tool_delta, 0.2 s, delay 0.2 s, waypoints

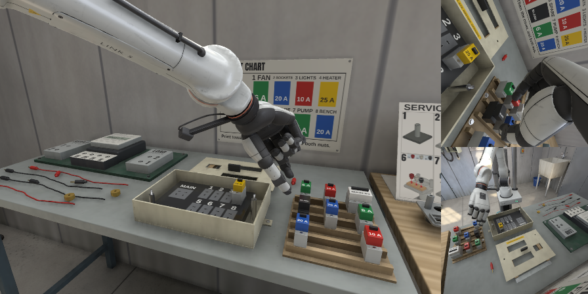R 148 238 519, 52 84 -16, 34 -3 94, 33, tips 21 29 177, 22 105 178, 9 62 104, -14 58 91, -31 56 83. Base. Camera 1189, 0 30 95, 100 1 0

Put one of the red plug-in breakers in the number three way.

R424464549500500501499t499500500i500500500m500500501r500499503l501500502 B499500500
